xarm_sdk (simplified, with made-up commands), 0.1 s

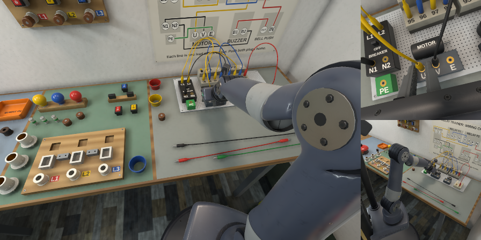R 531 232 57, 57 30 -77, 46 -89 0, 17. Base. Head 20 52. Camera 11 180 545, 58 21 -79, 34 -94 0
arm.set_servo_cartesian([531.3, 232.0, 56.9, -180.0, -39.8, 27.5])
arm.set_gripper_position(131)
base.move(0.0, 0.0, 0.0)
head.move(19.9, 52.0)

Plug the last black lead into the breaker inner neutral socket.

arm.set_servo_cartesian([528.5, 230.6, 60.4, -180.0, -39.9, 27.5])
